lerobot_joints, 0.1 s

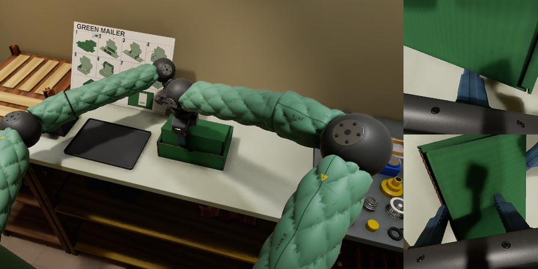R joints 126 20 -123 101 -72 63 -22, 794 12 110, 24 0 -97, 97 4 24, 70. L joints 89 28 -83 71 121 -81 39, 922 38 51, -21 -57 -80, -4 82 -58, 0. Torso joints 462. Base. Camera 44 -240 896, 68 18 -71, 29 -96 4
{"right_j1.pos": 126.3, "right_j2.pos": 20.5, "right_j3.pos": -122.7, "right_j4.pos": 100.8, "right_j5.pos": -72.5, "right_j6.pos": 63.0, "right_j7.pos": -21.8, "right_grip.pos": 63, "left_j1.pos": 88.5, "left_j2.pos": 28.1, "left_j3.pos": -83.3, "left_j4.pos": 71.0, "left_j5.pos": 121.0, "left_j6.pos": -80.7, "left_j7.pos": 39.3, "left_grip.pos": 0, "t1.pos": 461.5, "forward.pos": 0.0, "left.pos": 0.0, "turn_left.pos": 0.0}

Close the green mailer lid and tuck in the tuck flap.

{"right_j1.pos": 124.6, "right_j2.pos": 20.5, "right_j3.pos": -121.9, "right_j4.pos": 99.1, "right_j5.pos": -69.2, "right_j6.pos": 65.0, "right_j7.pos": -24.6, "right_grip.pos": 63, "left_j1.pos": 88.5, "left_j2.pos": 28.1, "left_j3.pos": -83.3, "left_j4.pos": 71.0, "left_j5.pos": 121.2, "left_j6.pos": -80.9, "left_j7.pos": 39.3, "left_grip.pos": 0, "t1.pos": 461.2, "forward.pos": 0.1, "left.pos": 0.0, "turn_left.pos": 0.0}
